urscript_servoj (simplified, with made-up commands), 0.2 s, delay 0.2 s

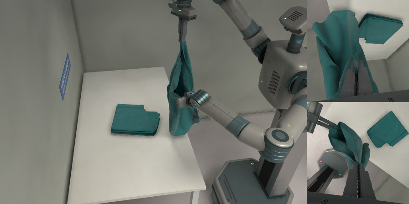R joints 140 13 -117 63 -41 102 16, 610 -96 1453, 0 0 -100, 46 -89 0, 3. L joints 90 45 -86 104 114 -46 -30, 640 48 1172, 14 -78 -61, 98 17 1, 4. Torso joints 789. Base. Camera 926 1119 2007, -11 -79 -60, -99 14 -1
right: servoj([2.4450, 0.2182, -2.0496, 1.0971, -0.7227, 1.7830, 0.2752])
right: rq_move(249)
left: servoj([1.5742, 0.7829, -1.4939, 1.8129, 1.9827, -0.8075, -0.5155])
left: rq_move(247)
set_torso([0.789])
set_base([0.000, 0.000, 0.0000])

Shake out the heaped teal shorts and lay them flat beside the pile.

right: servoj([2.4249, 0.2572, -1.9988, 1.1512, -0.7651, 1.7741, 0.0072])
right: rq_move(248)
left: servoj([1.7022, 0.7829, -1.5118, 1.7627, 2.0471, -1.0527, -0.5466])
left: rq_move(246)
